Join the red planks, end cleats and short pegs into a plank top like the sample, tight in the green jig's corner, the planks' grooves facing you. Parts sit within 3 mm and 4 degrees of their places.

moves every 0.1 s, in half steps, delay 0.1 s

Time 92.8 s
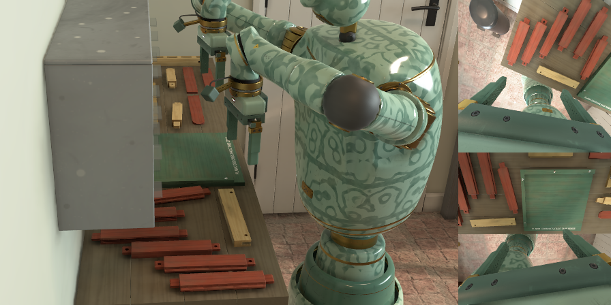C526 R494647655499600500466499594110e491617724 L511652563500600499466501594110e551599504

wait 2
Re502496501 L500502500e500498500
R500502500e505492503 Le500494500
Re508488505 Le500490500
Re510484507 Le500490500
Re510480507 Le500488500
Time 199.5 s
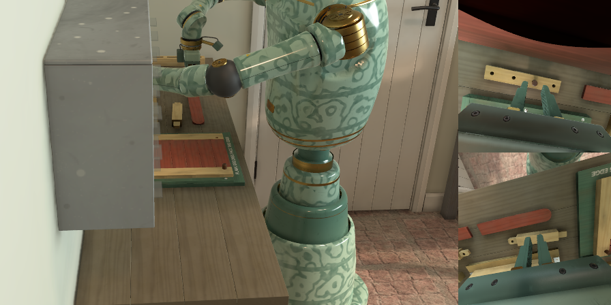C526 R477690753500600499512499401012e494626823 L428705669475597497489500599028e501637633

hold
L497514501
L493530500
L491536499
L493532500
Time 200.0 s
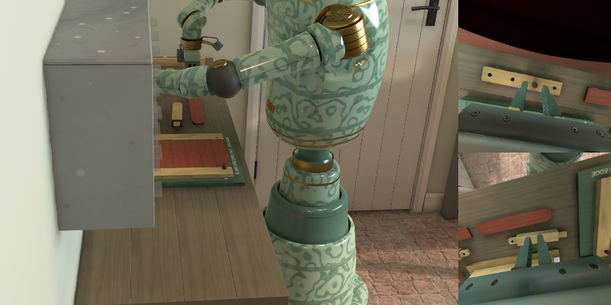C526 R477690753500600499512499401012e494626823 L427709669475597497488500599028e502639635

L496518499499500502500
L500506500499500502472
hold
hold
hold
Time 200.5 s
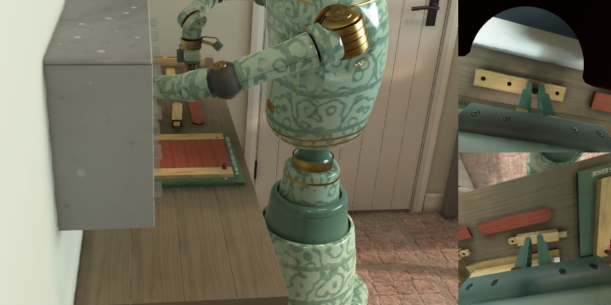C526 R477690753500600499512499401012e494626823 L426713669474597497489500599012e502641639

L500498500
L500490500
L500482500
L500472500
L502460501
L511448505499506502500
L527436513500518500500e500474452
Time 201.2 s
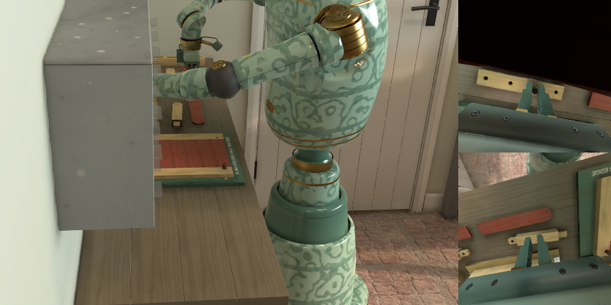C526 R477690753500600499512499401012e494626823 L426710669474597497488500599012e501639637

L557464526501538498500e510488437
L582494539501554498500e518502435
L600508548501564498500
L603504551499566497500
L603504548499566497500
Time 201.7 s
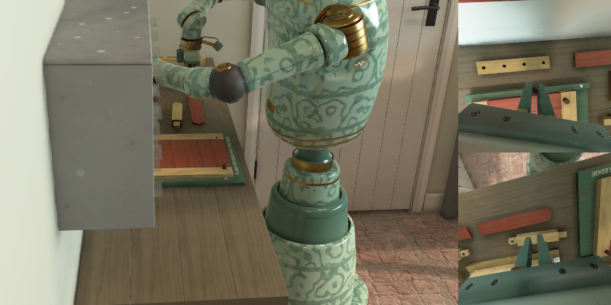C526 R477690753500600499512499401012e495626823 L441702677474596507525500597012e504637621

L601504547499566497500
L603502548501566498500
L604502549500566500500
L604504546500566500500
L604504546499566497500
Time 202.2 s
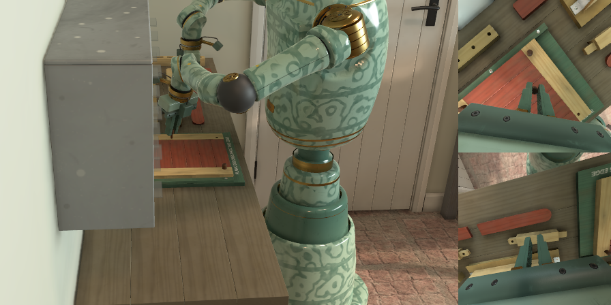C526 R477690753500600499512499401012e494626823 L468701689482596519575501566012e509640614

L607506548499564497500
L607508548499560497500
L589510539501546498500
L565510528500530500500
L535506516500514500500
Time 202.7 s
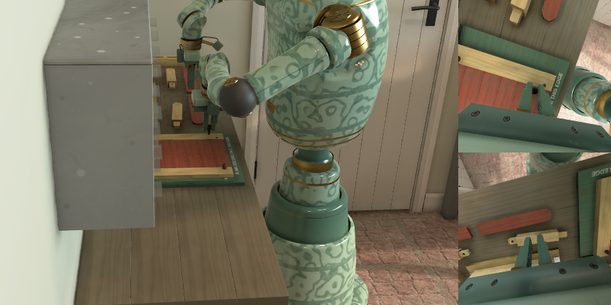C526 R477690753500600499512499401012e494626823 L494703700495597525598500518012e509643616

hold
hold
hold
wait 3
L501506498
L501512498
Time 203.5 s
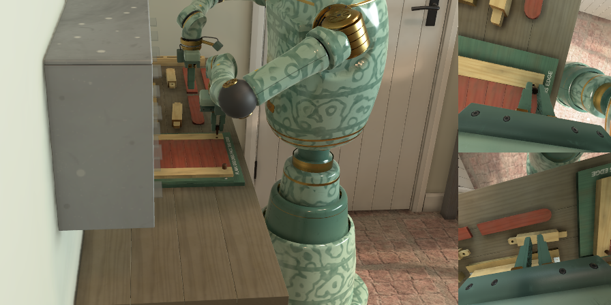C526 R477690753500600499512499401012e494626823 L498704702497597526599500512012e509644617

L500512500
L498510503
L499510502
L501510498
L501516498
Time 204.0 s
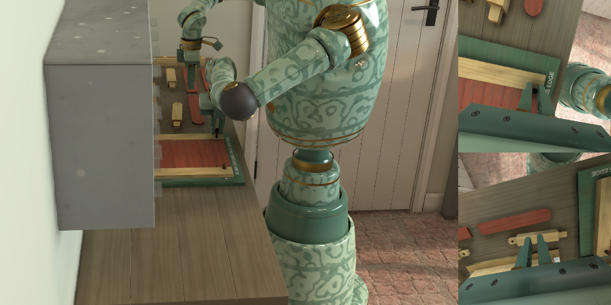C526 R477690753500600499512499401012e494626823 L498707702497597526599500511012e510646617

L500522500
L500522500
hold
hold
hold
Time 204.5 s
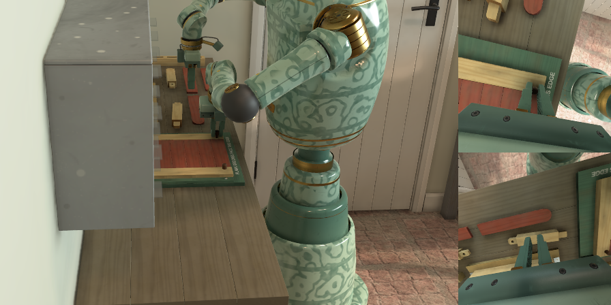C526 R477690753500600499512499401012e494626823 L498709703497596526599500511012e511647618

L499510497498500499510
L499510497498500499508
hold
hold
L503500499496500499500
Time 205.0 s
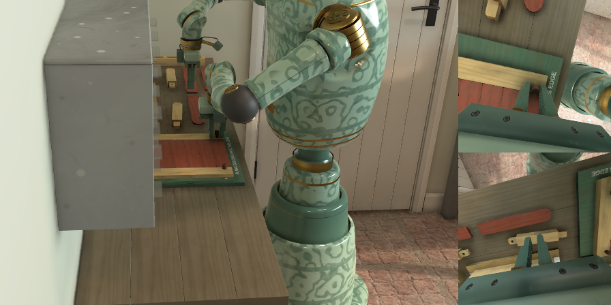C526 R477690753500600499512499401012e494626823 L498710702497597526599500511020e511648618

L503494499489500498500
L503484499481500497500
L503474499471500498500
L501472498468500498500
L501476498473500497500
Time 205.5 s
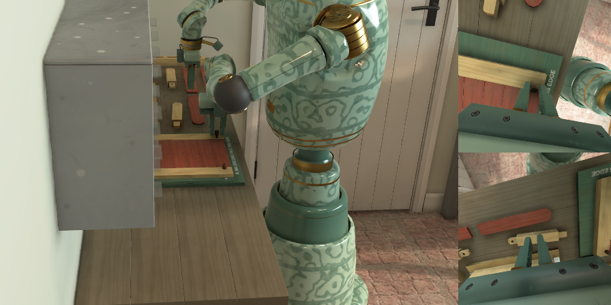C526 R477690753500600499512499401012e494626823 L498707702498599512599500512020e505642624

L502486497482500498500
hold
hold
L500498500
L500498500500500500480
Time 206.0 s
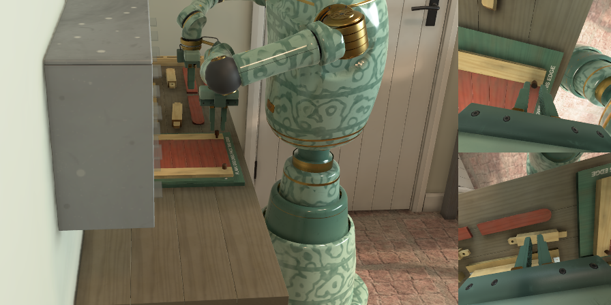C526 R477690753500600499512499401012e494626823 L498703702499600499599501512020e501635632

hold
hold
hold
L502504501
L502512501
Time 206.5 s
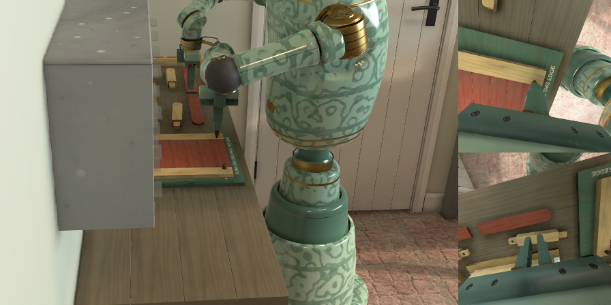C526 R477690753500600499512499401012e494626823 L498703702499600498599501512000e501635632

L502516501
L500520500
L501528498501500498500
L501530498
L501526498
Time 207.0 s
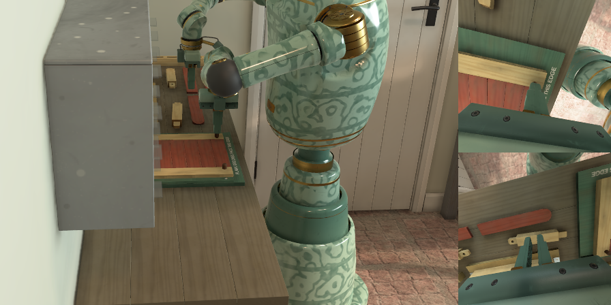C526 R477690753500600499512499401012e494626823 L498706702500600499599501511000e501637632

hold
hold
hold
L500506500
L501490498500500500510
L502466497
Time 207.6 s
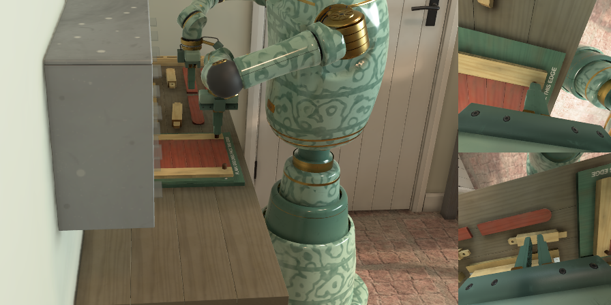C526 R477690753500600499512499401012e494626823 L498706702500600499599500511000e501637632

L503440492500500500540
L504412479500500500540
L505392467500500500540e494422462
L506404466
L505428474
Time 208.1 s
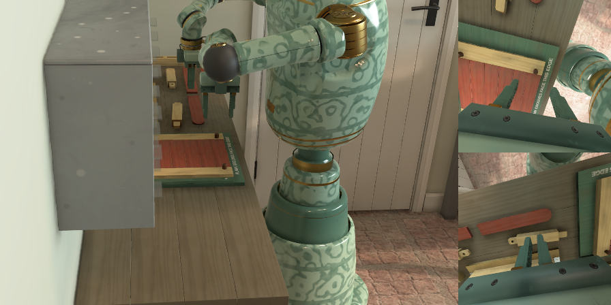C526 R477690753500600499512499401012e494626824 L498689698499600499599501511078e499624627

L503462488
L502486497
hold
hold
R500500500500500500540
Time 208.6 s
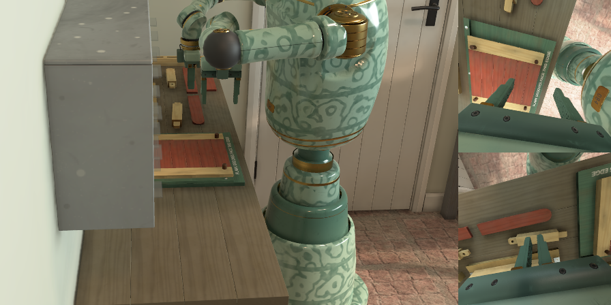C526 R477690753500600499512499401012e494626823 L499679694499600499599501511079e500616623

R500500500500500500540
R502500501500500500540 L500500500
R502500501500500500528
hold
hold
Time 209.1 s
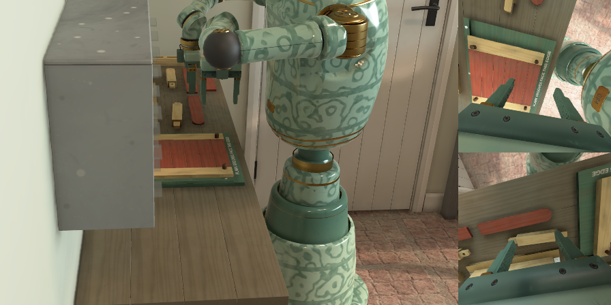C526 R477690753500600499512499401080e495626824 L499679694499600499599501511079e500616623

R501498498
hold
hold
hold
hold
hold
